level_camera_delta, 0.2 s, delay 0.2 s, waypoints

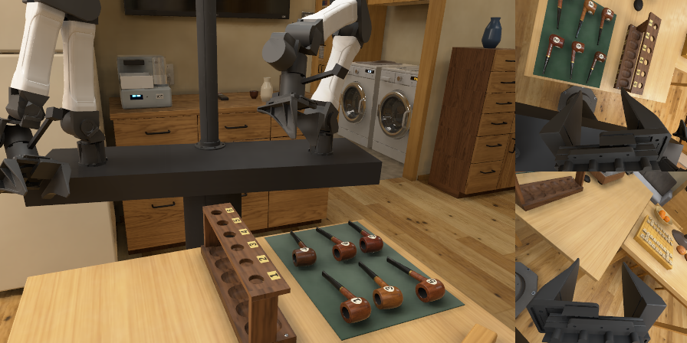R -397 293 675, 49 54 -68, -60 -36 -71, 75. L 103 215 799, -7 87 -48, -71 -38 -59, 68. Camera 447, 1 35 94, 100 -2 0

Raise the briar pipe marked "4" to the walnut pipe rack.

L495553454515457510493
